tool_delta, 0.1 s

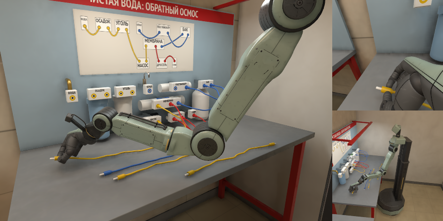R -403 355 668, -55 77 -32, -47 3 88, 1, tips 22 40 128, 24 68 131, 8 53 81, -13 49 73. Base. Camera 396, 0 24 97, 100 1 0

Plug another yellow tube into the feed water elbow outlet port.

R507448494501503499499t502508496i502491495m500500497r500501498 B500500500
